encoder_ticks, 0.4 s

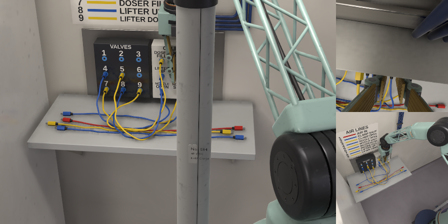R joints -20 51 81 -3 44 23, 915 315 134, 9 0 -100, -1 -100 0, 22. Torso joints 244. Camera -681 174 856, 87 10 -48, 11 -99 -1
1818,2623,2971,2018,2545,2306,22,244

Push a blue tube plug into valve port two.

1814,2582,2983,2019,2573,2309,22,244
